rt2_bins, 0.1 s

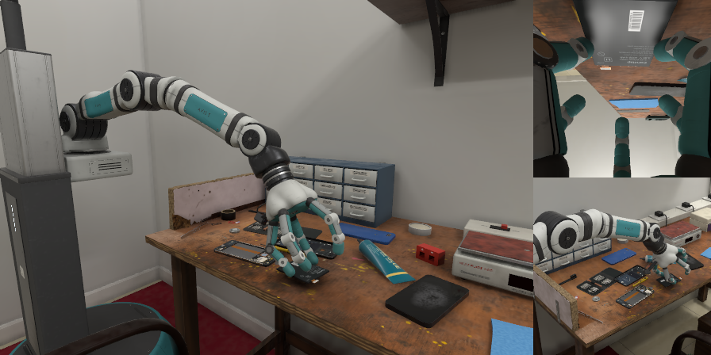R 128 -878 57, -5 -59 -81, 53 -70 48, 89, tips 0 -55 147, 53 -13 147, 30 41 147, -30 42 146, -49 -16 147. Camera -324 -1149 296, 75 64 -17, 65 -76 -1

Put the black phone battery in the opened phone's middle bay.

0 129 138 133 128 128 131 115 128 128 128 128 128 128 128 128 128 128 128 128 128 128 128
